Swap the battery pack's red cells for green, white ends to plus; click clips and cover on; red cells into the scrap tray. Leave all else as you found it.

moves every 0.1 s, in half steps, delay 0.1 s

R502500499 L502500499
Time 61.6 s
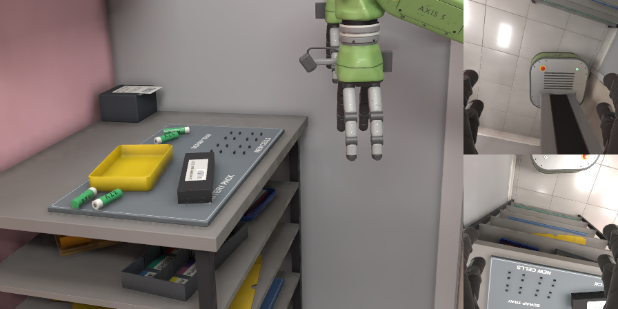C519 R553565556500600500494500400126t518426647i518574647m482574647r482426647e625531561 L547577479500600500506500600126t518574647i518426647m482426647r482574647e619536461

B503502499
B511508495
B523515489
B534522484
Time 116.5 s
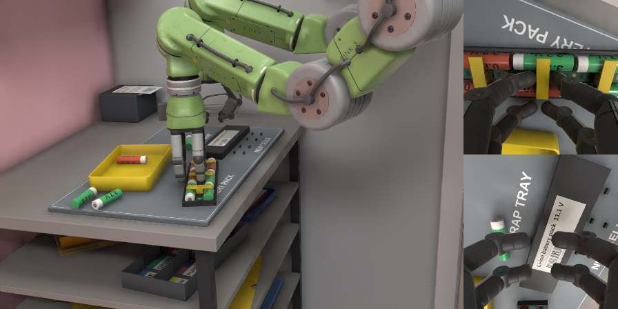C519 R486594570500600500600500501019t519483630i518518630m482518631r482483630e557545544 L477601510500600500501500400013t519515647i518487647m482490647r482508647e534554460

Lm500503500r500499500
Lt500493498i500509497m500508496r500491496
hold
Lm500508496
Lt500493498i500510497m500509496r500490496
Lt500492497i500511496m500510495r500489495
Lt500491496i500512495m500512494r500488494
Lt500490496i500514494m500514494r500486493
Lt500489496i500515494m500515493r500485493
L504500498t500488495i500516493m500516492r500484492
Lt500487495i500517493m500517492r500483491
Lt500487494i500518492m500518491r500482490
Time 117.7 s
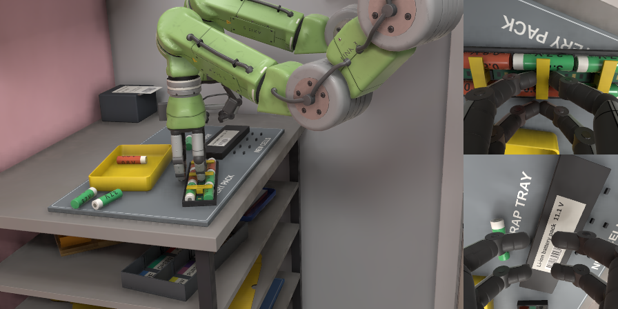C519 R486594570500600500600500501019t519483630i518518630m482518631r482483630e557545544 L477601509500600500501500400008t519513647i518490646m482494646r482504646e534554460

Lt500486494i500519491m500519490r500480489
Lt500485493i500520490m500520489r500479488
Lt500484493i500521490m500522488r500478488
L502502499492500501500t500483492i500522489m500523487r500477487
L503504503474500501500t500482491i500524488m500524486r500476486
L502506505461500500500i500525487m500525485r500475485
L502510505456500500500t500481490i500526486m500526484r500474484
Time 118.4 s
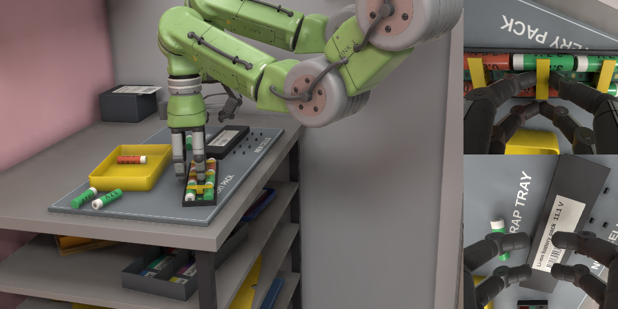C519 R486593569500600500600500501019t519483630i518518630m482518631r482483630e557545544 L477600510500600493501493400007t519513646i518490646m482494646r482504646e532552462

L502512504456500500500t500480490i500526486m500527484r500473483
L503514501456500500500t500478489i500526486m500528483r500472482
L504514498467500499500t500476488i500526486m500529482r500471481
L504512494483500501500t500475487i500527486m500530481r500470480
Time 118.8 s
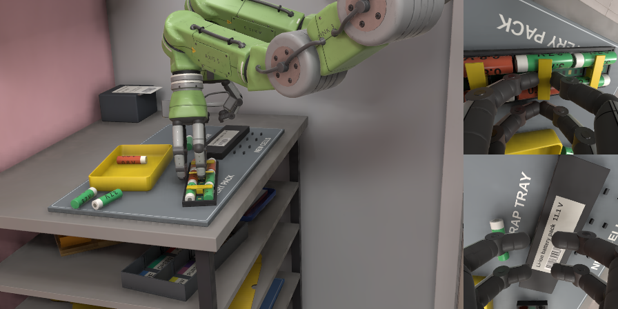C519 R486594570500600500600500501019t519483630i518518630m482518631r482483630e557545544 L477601511501593463501463407007t519514647i518491645m482494646r482504646e526544475

L502508490503500501500t500474486i500528485m500531480r500469479
Re496516502 L502502486522500501500t500473486i500529484m500532479r500468478e507512486
L503496483538500501500t500473485i500530483m500533478r500467477
L504492485543500503500i500532481m500534477r500466476
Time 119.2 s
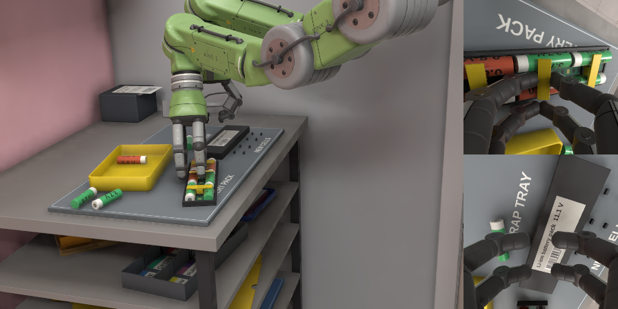C519 R486594570500600500600500502019t519483630i518518630m482518631r482483630e557547544 L477600511502594466501466406007t519513646i518490645m482494646r482504646e528545472

L503488488543500503500t500474486i500535479m500535476r500465475
L501484488541500504500t500474485i500536476m500536474r500464473
L501486493531500501500t500473485i500537476
L502494495515500500500t500472484i500538475m500537473r500463472
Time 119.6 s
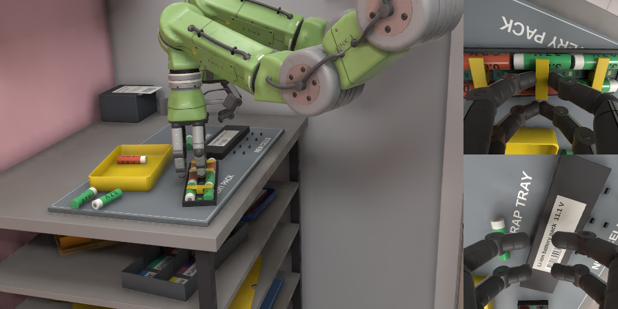C519 R485593569500600500600500501019t519483630i518518630m482518631r482483630e557547544 L477599510500600493501493400007t519512646i518490646m482494646r482504646e533550462

L501498497504500500500t500472483i500539473m500538471r500462470
L500500500t500471482i500540472m500539470r500461469
Li500541471m500540469r500460468
R501498488i500499500m500499500 L502490499t500470481i500542470m500541468r500460467
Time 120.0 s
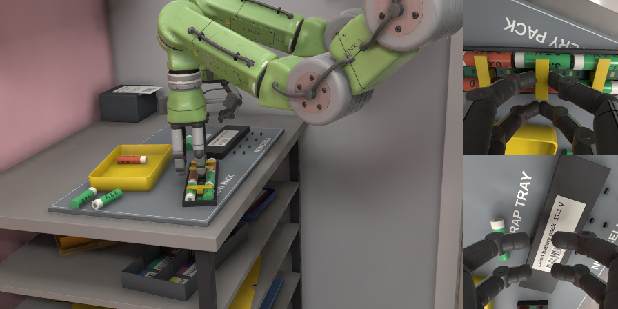C519 R485594570500600500600500501019t519483630i518518630m482518631r482483630e557547544 L477598510500600500501500400006t519512645i518490646m482494646r482503646e534552460

R499498468499500498500 L503476497t500469481i500542469m500541467r500459466
R495498441500500496500 L504472474t500469480i500543468m500542466r500458465
R490498413501500493500 L502482436t500468480i500544467m500543465r500458464
R487498392500500491500 L505494404t500467478i500545465m500543463r500457462
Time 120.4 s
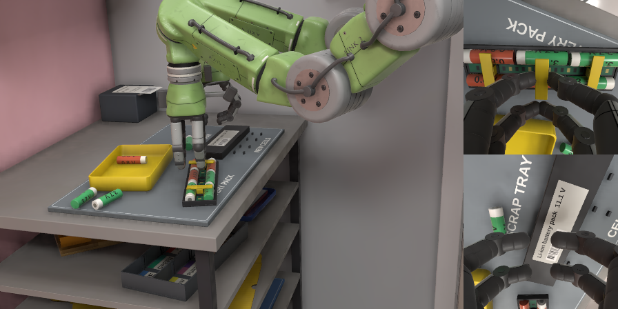C519 R485594564502600500600498502019t519483630i518517630m482517631r482483630e557546543 L477594508500600500501500400006t519512645i518490646m482494646r482503646e534551459

R486498379500500489500 L506498386i500545464m500544462r500456461
R484498376500500489500 L505500384t500466477i500546463m500545461r500456460
R484498376499500492500 L504500391i500547462m500545460r500455459
R485500378499500492500 L505500412i500547461m500546459r500455458
